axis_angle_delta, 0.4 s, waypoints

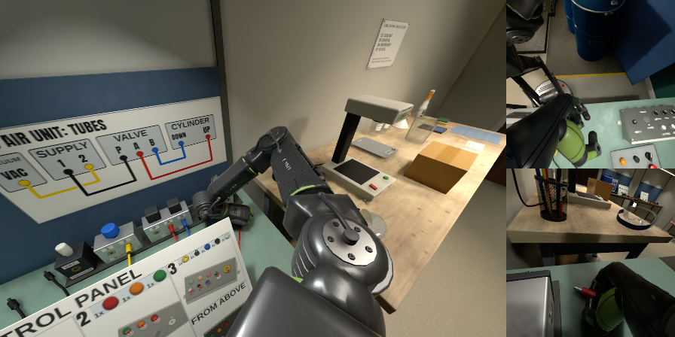R 359 -421 -5, 19 -33 -92, -85 -52 1, 1, tips 18 34 105, 19 57 106, 7 44 72, -10 41 64, -22 40 57. L 399 299 352, 56 39 -73, 82 -14 56, 12, tips 18 -28 106, 17 -66 108, 7 -44 74, -10 -40 66, -21 -39 60. Base. Head -56 36. Camera 71 -73 576, 45 -67 -59, -83 -56 0

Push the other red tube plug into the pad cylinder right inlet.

right position: 0.0 0.0 1.5; gripper: 0.0; thumb: 0.1 0.8 -0.3; index: 0.2 -0.8 -0.3; middle: 0.0 0.0 -0.5; ring: 0.0 0.0 -0.5; little: 0.1 0.1 -0.2
left position: 0.0 0.0 0.0; gripper: 1.2; thumb: 0.0 0.0 0.0; index: 0.0 0.0 0.0; middle: 0.0 0.0 -0.1; ring: 0.0 -0.1 0.0; little: 0.0 0.0 0.0
base: 0.0 0.0 0.0
head: 0.1 0.0
